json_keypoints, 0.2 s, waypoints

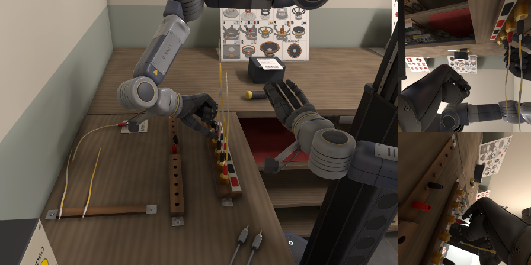R 315 -86 67, -73 29 -61, -37 -93 0, 8, tips 15 30 124, 15 63 126, 6 43 74, -10 40 66, -21 40 58. L 199 -58 196, 34 -82 46, 48 57 66, 0, tips 15 -41 123, 22 -51 126, 4 -50 125, -12 -51 122, -27 -53 109. Base. Camera 466 542 493, -14 -82 -56, -99 15 3
{"right": {"points": [403.2, -120.9, 140.8, 320.5, -72.8, 67.1, 310.1, -98.5, 67.2], "thumb": [14.9, 30.4, 124.1], "index": [15.3, 63.4, 125.8], "middle": [6.4, 43.0, 73.6], "ring": [-9.6, 40.0, 66.1], "little": [-21.2, 39.8, 58.4]}, "left": {"points": [158.5, 40.7, 140.7, 203.8, -51.9, 203.0, 194.2, -63.4, 189.7], "thumb": [14.6, -41.3, 123.5], "index": [21.5, -50.9, 125.7], "middle": [4.5, -49.7, 124.6], "ring": [-12.3, -51.1, 121.7], "little": [-27.4, -52.9, 109.4]}, "base": [0.0, 0.0, 0.000]}

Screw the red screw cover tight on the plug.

{"right": {"points": [402.5, -123.0, 140.0, 319.2, -76.7, 66.2, 311.0, -96.6, 66.2], "thumb": [14.9, 34.4, 124.1], "index": [16.3, 57.4, 125.8], "middle": [6.3, 42.9, 73.5], "ring": [-9.6, 40.0, 66.2], "little": [-21.2, 38.8, 59.4]}, "left": {"points": [159.4, 40.5, 140.6, 204.2, -52.3, 202.9, 194.6, -63.7, 189.6], "thumb": [15.6, -44.3, 123.3], "index": [20.7, -47.7, 124.7], "middle": [4.5, -49.2, 124.4], "ring": [-12.3, -51.3, 121.7], "little": [-27.1, -53.0, 109.3]}, "base": [-0.3, -0.1, 0.000]}
